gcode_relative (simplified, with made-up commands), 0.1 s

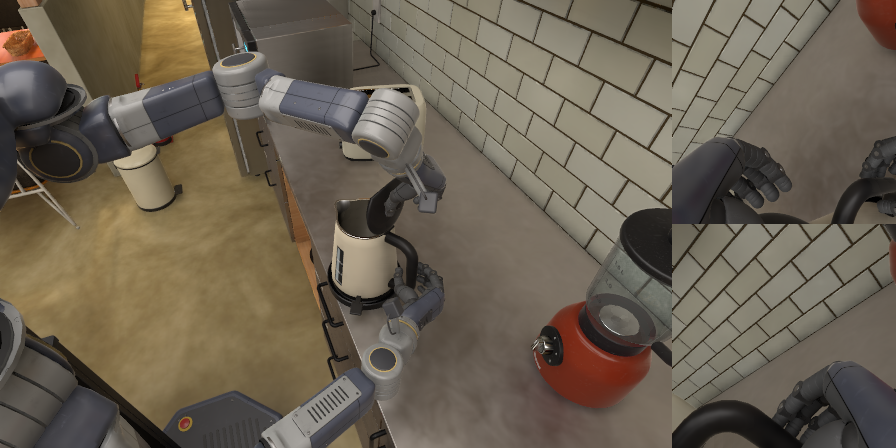R 614 -6 135, 18 96 -19, 98 -19 -1, 28, tips 15 22 124, 21 63 126, 4 66 125, -13 64 122, -28 63 109. L 599 21 296, -17 30 -94, -98 -9 15, 49, tips 15 -15 124, 21 -79 125, 4 -79 125, -12 -80 122, -28 -82 109. Camera 337 -421 769, 20 67 -71, 94 -33 -5

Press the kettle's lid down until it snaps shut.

T1 G91 G1 X0.0 Y0.0 Z0.0 A0.0 B0.0 C0.0 S24.0
T1 M100 (index) 0.0 -2.2 0.1
T1 M100 (middle) 0.0 -1.7 0.1
T1 M100 (little) 0.5 -1.6 0.0
T2 G91 G1 X0.0 Y0.0 Z0.0 A0.0 B0.0 C0.0 S49.4
